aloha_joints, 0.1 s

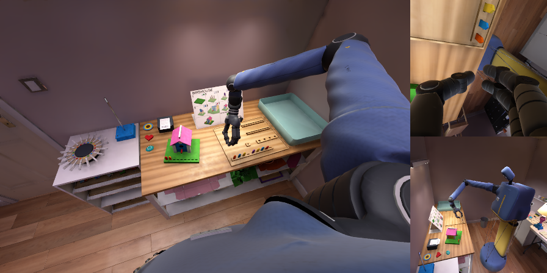R joints 93 52 -124 94 -70 30 -59, 605 -391 161, -47 27 -84, -88 -20 43, 12, tips 0 -18 176, 15 17 178, -15 17 178. Torso joints 857. Base. Head -22 50. Camera 129 -37 908, 59 -24 -77, -37 -93 0
[1.627, 0.908, -2.161, 1.641, -1.223, 0.532, -1.036, 0.08, 0.000, -0.018, 0.176, 0.015, 0.017, 0.178, -0.015, 0.017, 0.178, 0.857, 0.000, 0.000, 0.000, -0.382, 0.872]

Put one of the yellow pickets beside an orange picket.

[1.594, 1.054, -2.130, 1.639, -1.157, 0.529, -0.918, 0.08, 0.000, -0.018, 0.176, 0.015, 0.016, 0.178, -0.015, 0.016, 0.178, 0.858, 0.000, 0.000, 0.000, -0.382, 0.871]
